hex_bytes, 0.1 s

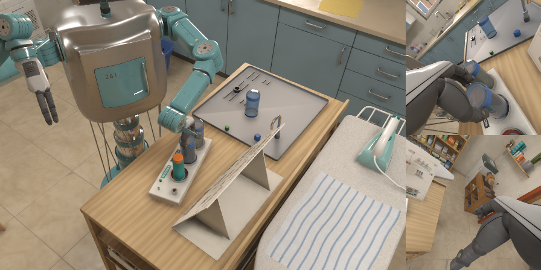R -430 699 792, 0 100 0, 43 0 -90, 96, tips 15 -12 123, 21 106 124, 4 106 125. L -61 1004 948, 0 100 -1, -24 -1 -97, 51, tips 15 -14 124, 24 -79 125, 6 -79 125. Base. Camera 1142, 0 72 70, 100 0 0

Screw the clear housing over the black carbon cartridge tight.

8008008008008008000008008008008008008008008008008028017F87FE7FC7C59BE80A85480C8067D38068007D2807800800800
